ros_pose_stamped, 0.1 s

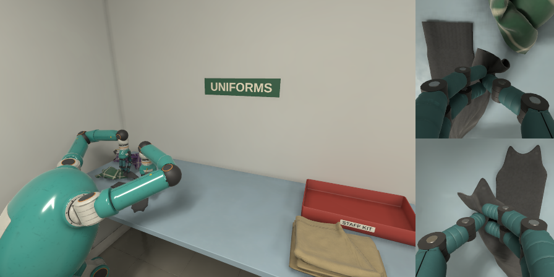R 426 -48 90, 0 0 -100, -89 46 0, 0, tips 0 -8 146, 12 5 147, -12 7 146. L 417 264 89, 0 0 -100, 88 48 0, 0, tips 0 6 146, 12 -6 147, -12 -5 147. Base. Camera -22 -1111 735, 60 74 -32, 77 -64 -3
right_pose: {position: {x: 0.4260, y: -0.0482, z: 0.0904}, orientation: {x: -0.521, y: 0.854, z: 0.000, w: 0.001}}
right_gripper: {position: 0.0000}
right_thumb: {thumb_x: 0.0000, thumb_y: -0.0081, thumb_z: 0.1459}
right_index: {index_x: 0.0115, index_y: 0.0049, index_z: 0.1468}
right_middle: {middle_x: -0.0115, middle_y: 0.0067, middle_z: 0.1465}
left_pose: {position: {x: 0.4170, y: 0.2636, z: 0.0888}, orientation: {x: -0.511, y: -0.860, z: 0.000, w: 0.001}}
left_gripper: {position: 0.0000}
left_thumb: {thumb_x: 0.0000, thumb_y: 0.0058, thumb_z: 0.1459}
left_index: {index_x: 0.0115, index_y: -0.0061, index_z: 0.1468}
left_middle: {middle_x: -0.0115, middle_y: -0.0053, middle_z: 0.1471}
base: {forward: 0.0000, left: 0.0000, turn_left: 0.000}

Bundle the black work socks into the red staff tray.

right_pose: {position: {x: 0.4082, y: -0.0484, z: 0.0759}, orientation: {x: -0.521, y: 0.854, z: 0.000, w: 0.001}}
right_gripper: {position: 0.0005}
right_thumb: {thumb_x: 0.0000, thumb_y: 0.0042, thumb_z: 0.1403}
right_index: {index_x: 0.0115, index_y: -0.0036, index_z: 0.1432}
right_middle: {middle_x: -0.0115, middle_y: -0.0018, middle_z: 0.1430}
left_pose: {position: {x: 0.3990, y: 0.2632, z: 0.0739}, orientation: {x: -0.511, y: -0.860, z: 0.001, w: 0.002}}
left_thumb: {thumb_x: 0.0000, thumb_y: -0.0075, thumb_z: 0.1394}
left_index: {index_x: 0.0115, index_y: 0.0033, index_z: 0.1425}
left_middle: {middle_x: -0.0115, middle_y: 0.0044, middle_z: 0.1430}
base: {forward: 0.0000, left: 0.0001, turn_left: 0.000}
